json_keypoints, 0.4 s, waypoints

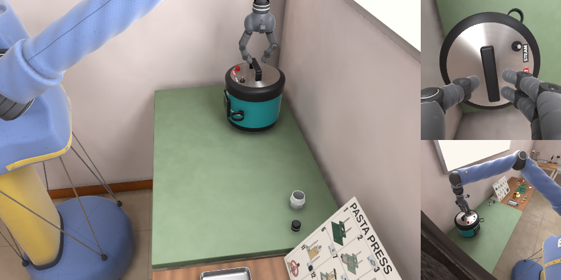R 912 -86 299, -2 0 -100, -93 36 2, 33, tips 0 -29 176, 15 27 178, -15 27 178. Base. Camera 393 -1173 916, 21 72 -66, 95 -31 -3
{"arm": {"points": [914.3, -86.0, 419.0, 936.4, -95.2, 298.5, 886.8, -76.1, 299.6], "thumb": [0.0, -28.7, 176.3], "index": [15.2, 26.6, 178.3], "middle": [-15.2, 27.5, 178.0]}, "base": [0.0, 0.0, 0.000]}

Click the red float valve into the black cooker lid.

{"arm": {"points": [943.6, -35.7, 445.1, 962.0, -50.0, 324.7, 923.7, -17.5, 325.5], "thumb": [0.0, -27.2, 176.3], "index": [15.2, 25.1, 178.3], "middle": [-15.2, 25.9, 178.0]}}
